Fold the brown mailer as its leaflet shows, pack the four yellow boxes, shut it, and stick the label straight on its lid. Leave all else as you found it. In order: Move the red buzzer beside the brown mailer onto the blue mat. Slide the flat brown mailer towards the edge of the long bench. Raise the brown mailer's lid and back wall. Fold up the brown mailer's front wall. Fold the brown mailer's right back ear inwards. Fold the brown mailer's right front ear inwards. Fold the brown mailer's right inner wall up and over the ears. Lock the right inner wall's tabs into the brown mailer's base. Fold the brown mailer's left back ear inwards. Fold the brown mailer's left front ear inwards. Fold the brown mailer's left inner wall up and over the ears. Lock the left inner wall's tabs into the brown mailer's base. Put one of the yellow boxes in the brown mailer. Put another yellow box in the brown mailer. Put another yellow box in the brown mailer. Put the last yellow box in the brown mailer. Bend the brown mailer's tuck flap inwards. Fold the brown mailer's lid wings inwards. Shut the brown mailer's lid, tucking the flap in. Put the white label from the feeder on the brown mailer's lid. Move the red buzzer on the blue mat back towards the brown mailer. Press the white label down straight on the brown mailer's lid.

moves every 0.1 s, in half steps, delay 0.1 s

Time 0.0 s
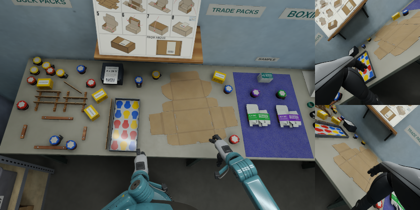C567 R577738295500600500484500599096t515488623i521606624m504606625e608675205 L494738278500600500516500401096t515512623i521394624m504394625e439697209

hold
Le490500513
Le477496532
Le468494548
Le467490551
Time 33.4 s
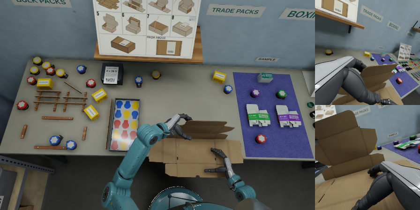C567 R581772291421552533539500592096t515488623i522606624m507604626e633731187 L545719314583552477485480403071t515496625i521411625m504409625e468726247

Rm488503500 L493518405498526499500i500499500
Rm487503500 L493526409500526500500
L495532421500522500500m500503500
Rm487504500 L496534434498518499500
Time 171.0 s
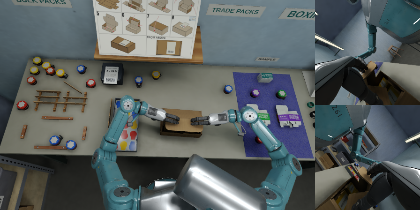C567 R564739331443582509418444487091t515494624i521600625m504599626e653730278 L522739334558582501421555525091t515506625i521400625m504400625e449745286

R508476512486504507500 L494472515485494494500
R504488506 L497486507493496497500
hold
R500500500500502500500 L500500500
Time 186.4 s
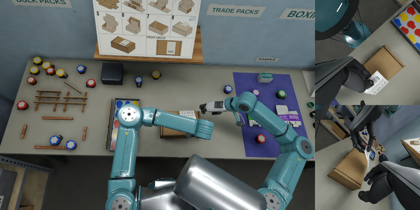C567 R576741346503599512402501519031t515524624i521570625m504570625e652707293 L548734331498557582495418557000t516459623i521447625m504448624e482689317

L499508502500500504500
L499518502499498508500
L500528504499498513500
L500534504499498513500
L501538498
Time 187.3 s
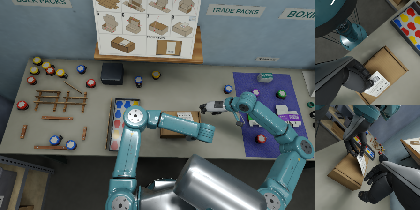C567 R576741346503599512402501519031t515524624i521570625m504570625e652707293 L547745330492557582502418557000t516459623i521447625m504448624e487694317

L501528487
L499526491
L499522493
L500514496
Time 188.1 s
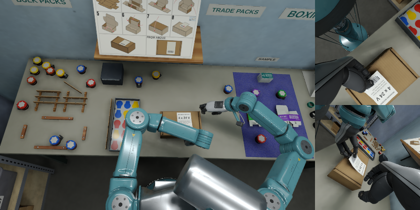C567 R576741346503599512402501519031t515524624i521570625m504570625e652707293 L548753326492557582502418557000t516459623i521447625m504448624e487699316

R468504500500496500500e482496519 Lt501493498i500505498m500501500
R437506501500494500500
R416506501500494500500
R400510501500492500500
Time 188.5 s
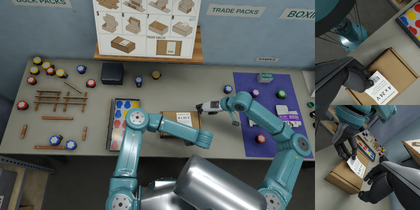C567 R569742346503599512401501516031t515524624i521570625m504570625e648707297 L548753326492557582502418557000t516459623i521447625m504447624e487699316

R400514501500492500500
R423530499500494500500
R453544499500496500500
R480554501
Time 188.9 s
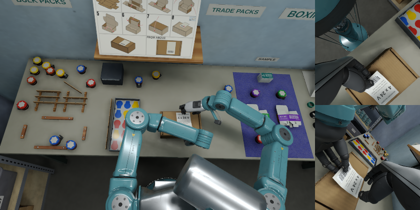C567 R550746346503599512401501511031t515524624i521570625m504570625e634709306 L547753326492557582502418557000t516459623i521447625m504447625e487699316

R493552501
R500540500
R501526498 Lt500495498i500503499
R503514499 Lt500498500i500501500m500501500
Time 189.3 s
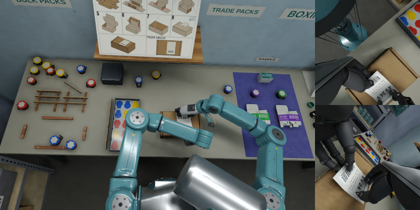C567 R547756346502599512401501510031t515524624i521570625m504570625e632715305 L548753326492557582502418557000t516459623i521447625m504447625e487699316

R503512499 Lt500501500i500499500m500499500
Lt500501500m500498500
Lt500502500i500498500m500498500
Lt500503500i500497500m500497500
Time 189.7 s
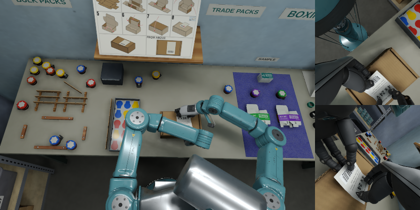C567 R547756346501599513401500510031t515524624i521569625m504570625e632715305 L547753326492557582502418557000t516460624i521446625m504446625e487699316

Ri501502501 Lt500503500i500496500m500497500
hold
Li500498500
hold
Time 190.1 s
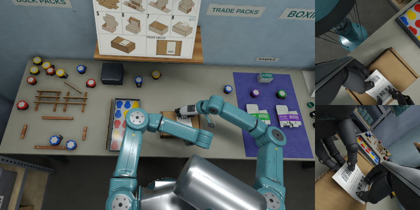C567 R547756346501599513401500510031t515524624i521569625m504570625e632715305 L547753326492557582502418557006t516463624i521442625m504443625e487699316

hold
Ri500503501 L500496496
L501492487
L501488470i500500499
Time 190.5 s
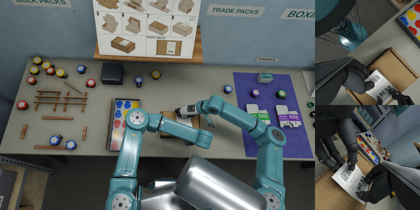C567 R547756346501599513401500510031t515524624i521569625m504570625e632715305 L547753326492557582502418557006t516463624i521441625m504442625e487699316

L500486457t500502500i500498499m500497499
Ri500505501 L482484458t500509500i500491499m500490499
L459482468t499515501i499484499m500486499
Rt499500500 L428480491t499519501i499478499m500482500
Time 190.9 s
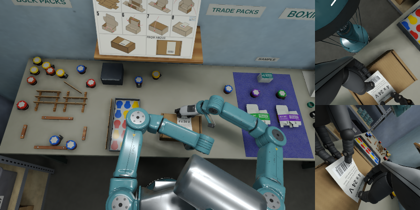C567 R547756346501599512400500510030t516524624i522568625m504570625e632715305 L546751320492556582502418557013t516466624i521437625m504437625e487698316

R502512501 L408480510i499480499m500486501
L399482522t500509500i500485499m500493501
R503510499i500504501 L398482524
R503502493 L398482524i500498500m500501500
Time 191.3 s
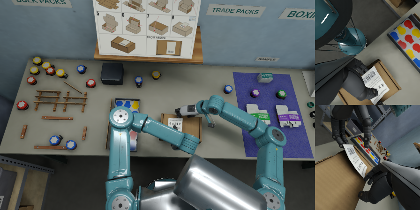C567 R547756346501599512401500510031t515524624i521570625m504570625e632715305 L529746320493557582502418557053t515484625i520413623m504419625e470695316

R503494482 L399482522i500502501
R502494462e517492494 L403482522i500504502
R503496449i500499500e522494489 L413482519i500506502
R502508462i500497499 L434488515i501506501
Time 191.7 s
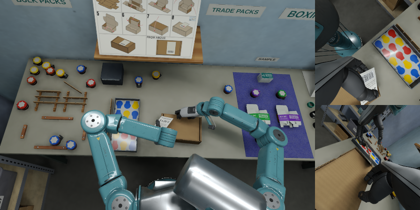C567 R548755342502599512401501510033t515524624i521573626m504570625e634715304 L508743325493557582502418557055t515486624i520413624m504420625e446692309

R500520483 L458492509i501506501
R500518496 L481498505i500505500
R503512499
R503504499 Li500502500
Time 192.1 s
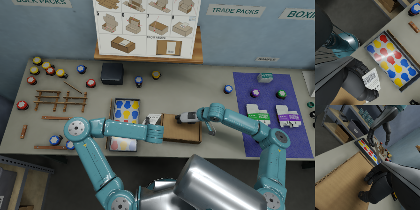C567 R547756337501599513401500510031t515524624i521570625m504570625e636715303 L497741327493557582502418557051t515486624i521420626m504420625e435691303

R502494494t501500500
R503490475i501499501
R504490458 L500498500
R502500458
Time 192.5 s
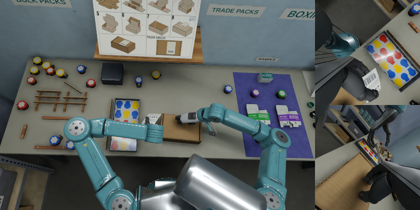C567 R548755335502599512401501510031t515524624i521570625m504570625e637715302 L497741328492557582502418557050t515486624i521422626m504420625e436691303

R500510468
R500516483 Li500499500
R500518494 Li500499499
R501516498
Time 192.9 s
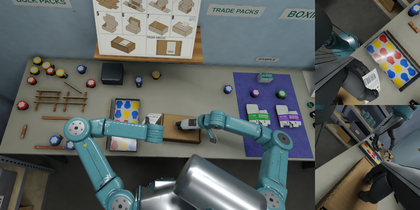C567 R548756328502599512401501510031t515524624i522569626m504570625e639716301 L497741328492557582502418557050t515486624i521422626m504420625e436691303

Ri500502500
hold
Ri500503500
hold
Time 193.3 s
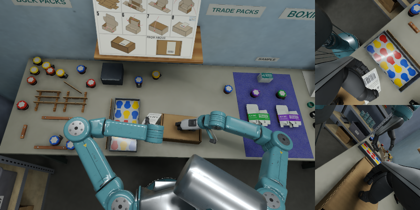C567 R547757328501599513401500510030t515524624i521568625m504570625e639717300 L497741327492557582502418557050t515486624i521421625m504420625e436691303

Ri500503501 Li500500501
Ri500503501
hold
Ri501504501
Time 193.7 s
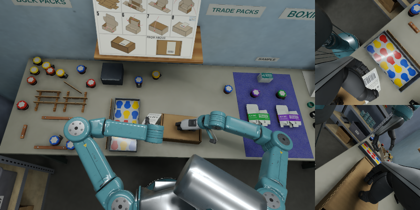C567 R548757328501599513401500510030t515524624i521569625m504570625e639717300 L497741327492557582502418557050t515486624i521421626m504420625e436691303

R504510501t500494500i501508501m501504500
R504496501t500493500i501510501
R508480501t500493501
R526460500500504500500t500493500i500512500m500507500
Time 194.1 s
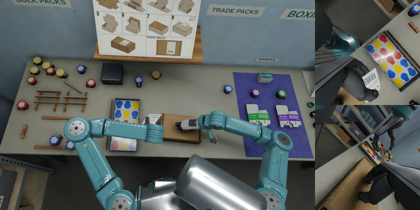C567 R548757328502599512401501510037t515520624i521573625m504573625e639716300 L497741328492557582502418557050t515486624i521421626m504420625e436691303

R555452496497510501500t500490500i500510500m500512500
R584464495495514502500t500491500m500511500
R603484496492518503500i500503500
R610494494492520503500e582472423 Li500500499
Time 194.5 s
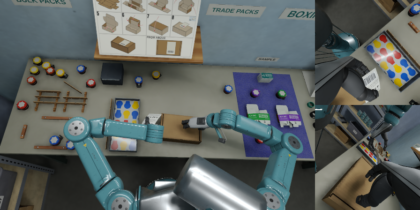C567 R558748327502599510401500516059t515510624i521586626m504584625e648712296 L497740328492557582502418557050t515486624i521421626m504420625e435691303

R611496493492520503500
R611496493492518503500
R612496495492518503500
R612496495493520501500
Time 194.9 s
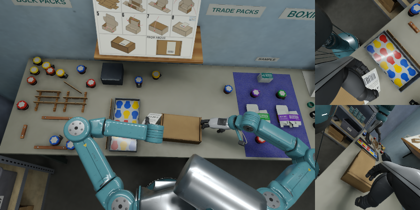C567 R582747325500600505405498530063t515508625i521587626m504586625e664706278 L497741328492557582502418557050t515486624i521421625m504420625e435691303

R610500494493520501500
R608504494492520503500 Li499499501
R605508495494520504500
R601512495495518502500
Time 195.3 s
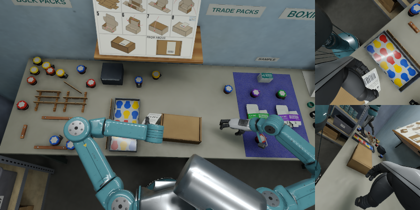C567 R605747324497600500410498544063t515508625i521587626m504586625e673698259 L497741328492557582502418557051t515486624i521420625m504420625e435691303

R595516495493518501500
R590520495493518501500 Li500501500
R590522495493518501500 Li501501500
R590524495492518503500
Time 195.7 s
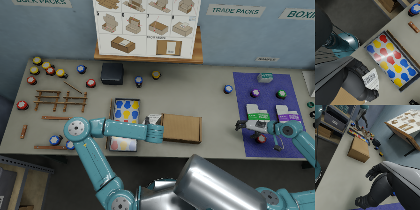C567 R625750322495600496417498555063t515508625i521587626m504586625e675692248 L497741328492557582502418557051t515486624i520420626m504420625e435691303

R588526494492520503500
R588526494493520501500
R582524494495518502500
R564518496496512500500
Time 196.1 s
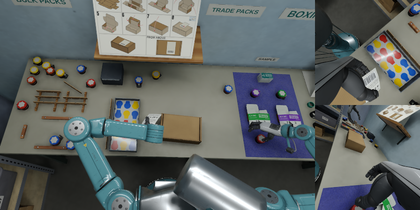C567 R644755321492599492425499567063t515508625i521587626m504586625e675689243 L497741328492557582502418557051t515486624i521420626m504420625e435691303

R542512497497508501500 Li500501499
R520508499
hold
hold
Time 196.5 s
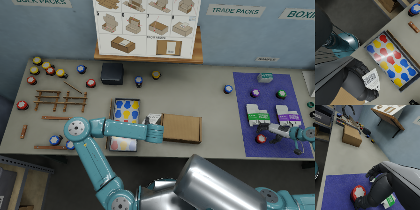C567 R654758320490599491430499572063t515508625i521587625m504586625e675689242 L497741328492557582502418557050t515486624i521422625m504420625e435691303

hold
hold
Li500499501
hold
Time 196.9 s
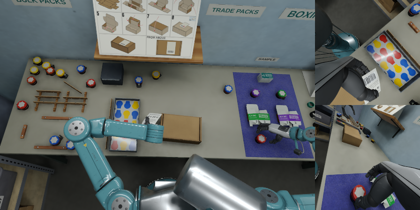C567 R653758320490599491430500571063t515508625i521587625m504586625e675689242 L497741328492557582502418557050t515486624i521422625m504420625e436691303

hold
hold
hold
hold
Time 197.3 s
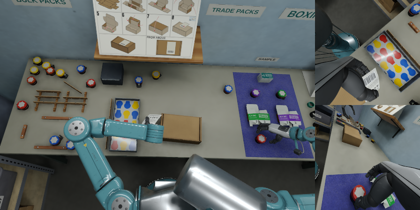C567 R653758320490599491430500571063t515508625i521587625m504586625e675689242 L497741328492557582502418557051t515486624i521420626m504420625e436691303

hold
hold
hold
R501510498 L511494500499498504500i499500499
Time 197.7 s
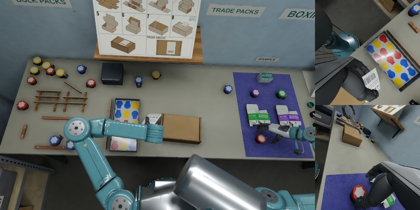C567 R653758320490599491430500571063t515508625i521587625m504586625e675689242 L497741328492557582502418557051t515486624i521420626m504420625e436691303

R503520499 L522486500498498510500
R505532498 L539474500496496516500e571466539
R505538498 L554468500494494519500e592442543
R503536497 L567472499496494522500e611428540
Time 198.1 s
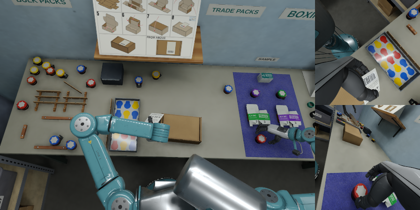C567 R654762320490599491430500571063t515508625i521587625m504586625e675690243 L501738327487557581506419558050t515486624i520421625m504420625e443688308

R501530498t500503500i500498500m500497500 L574480499496494520500i501501501e616432529
R500524500t500505500i500495500m500495500 L575490500498494516500e610456520
R500518500t500505500 L576498498497496514500
R500510500t500504500i500495500m500495500 L578502499497496514500
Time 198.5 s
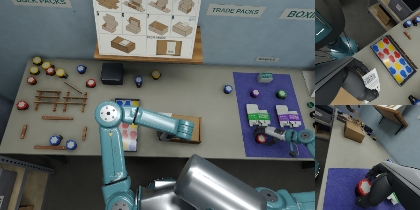C567 R654768319490599491430500571059t515510625i521585625m504583625e675691245 L516733327475557579515422561050t515486624i521421626m504420625e467675314

R500504500t500504500i500495500m500495500 L578502499497496512500e599494501
Rt500504500i500495500m500495500 L578504499497498512500e597504495
Rt500504500i500495500m500495500 L577502501497498512500i500499500e592514491
Rt500504500i500495500m500496500 L577504501497498512500
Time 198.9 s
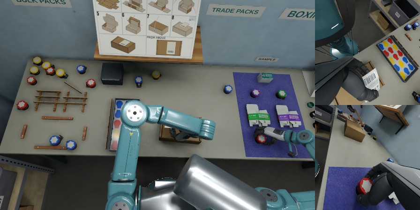C567 R654770319490599491430500571048t515515625i521578626m505577625e675692245 L532734327468556576521425563050t515486624i521421626m504420625e488675315

Rt500504500i500495500m500495500 L574502499498498510500i500499499
Rt500499500i500495500m500501500 L557502497499498508500
Rt500502500i500498500m499500500 L538502498500498506500e542516487
Rt500507499i500497499m500499499 L517500500e522512494
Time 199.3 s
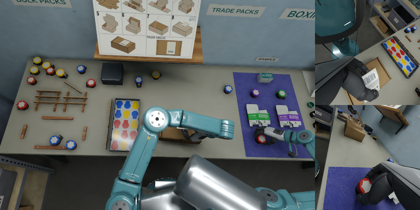C567 R654770319490599491430500571043t515516625i521573626m505574625e675692245 L546734326462554575525428565050t515486624i521421625m504420625e506678311

Rt501512498i499495499m500497499 Le507506499
Rt501512498
Ri500493499m500496500
Rm500495499 Li499500501
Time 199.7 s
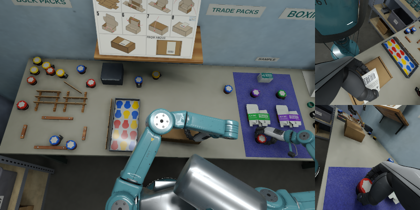C567 R654770319490599491430500571041t515518624i521574626m504575625e675692245 L549734326460554574526429565051t515486624i521420625m504420625e509680310

Ri500492498
Li500501501
Li500501500
hold
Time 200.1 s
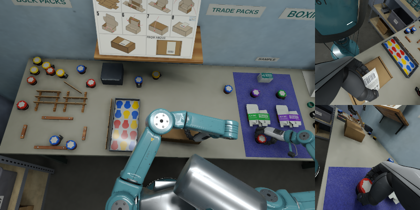C567 R654770319490599491430500571040t515518624i522573625m504574625e675692245 L549734326461554574526429565051t515486624i521420626m504420625e509680310

hold
hold
hold
R500484500 Li501500500
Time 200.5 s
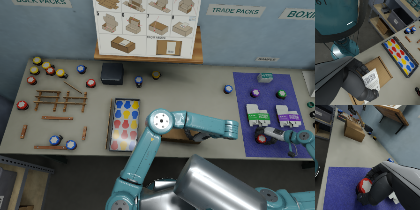C567 R654770319490599491430500571040t515518624i522573625m504574625e675692245 L549734326461554575526429565050t515486624i521421626m504420625e509680310

R497470501
R478462500 L500500500
R456464497
R425476498
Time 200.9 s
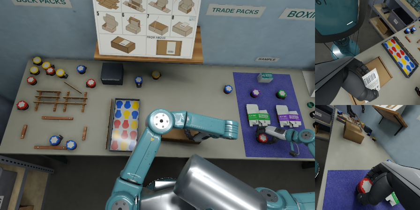C567 R653765319490599491430500571040t515518624i522573625m504574625e675690244 L549734326461554575526429565050t515486624i522421626m504420625e509680310

R402490497
R389498497 Li500499499
R391500497 Li499499499
R401506499
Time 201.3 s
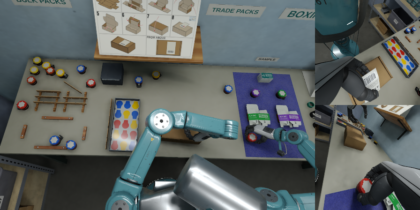C567 R634762319490599491430500571040t515518624i522573625m504574625e675690244 L549734326461554574526429565050t515486624i522421625m504420625e509680310

R416514499
R449530499
R481542499
R498538499 Li500500501
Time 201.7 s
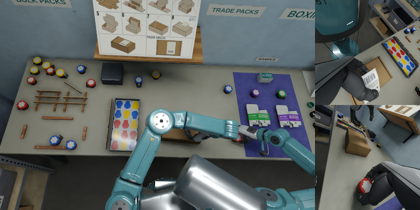C567 R617765319490599491430500571040t515518624i522573625m504574625e675695249 L549734326461554574526429565051t515486624i521420625m504420625e509680310

R500524500t500508499i499495500m500497500
R500512500t500503500i500498500m500499500 Li501501501
Rt500499500i500501500m500501500
Rt500499500m500501500
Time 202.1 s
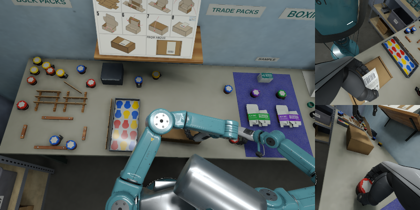C567 R616771319490599491430499571041t515517624i521573625m504574625e674698251 L549734326461554575526429565051t515486624i521420626m504420625e509680310

Rt500498500i500502500m500502500
Rt500498500i500502500m500503500 Li500500499
Rt500495500i500506500m500506500
Rt500490500i500512500m500510500
